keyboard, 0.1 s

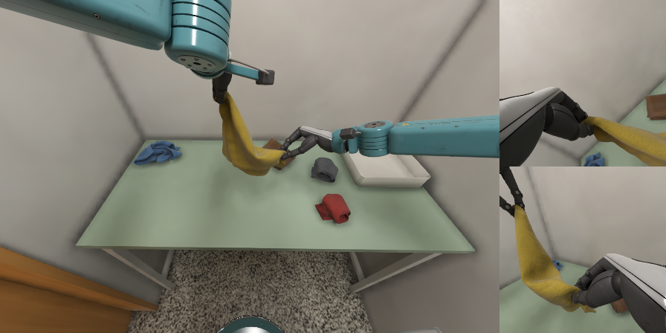R 102 355 395, -77 62 -18, -28 -7 96, 0, tips 14 38 125, 22 53 126, 5 53 126. L -67 183 404, -13 93 34, 1 34 -94, 0, tips 15 -39 125, 21 -53 126, 4 -47 125. Base. Head -5 46. Camera 1365, 0 72 69, 100 0 0

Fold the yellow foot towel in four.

R> z8 thumb -1 -19 5 index 1 17 4 middle 0 10 2
